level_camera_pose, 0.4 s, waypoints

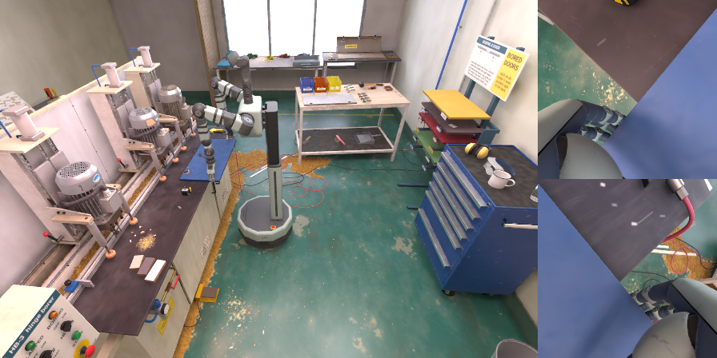R -407 1170 2101, -6 87 -49, 9 49 87, 81, tips 13 -8 104, 18 92 103, 3 93 105, -11 91 102. L -465 1167 1585, 5 88 48, 10 -48 87, 81, tips 12 10 103, 18 -91 103, 3 -92 104, -11 -90 102. Base. Camera 2047, -3 61 79, 100 4 0
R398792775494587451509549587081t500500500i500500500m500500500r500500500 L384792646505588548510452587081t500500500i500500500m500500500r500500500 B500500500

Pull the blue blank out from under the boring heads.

R398791778494585447510553584071t500511502i500492502m500495501r500497501 L383790644506585552510448585065t500501500i500521505m500525501r500515503 B500499500
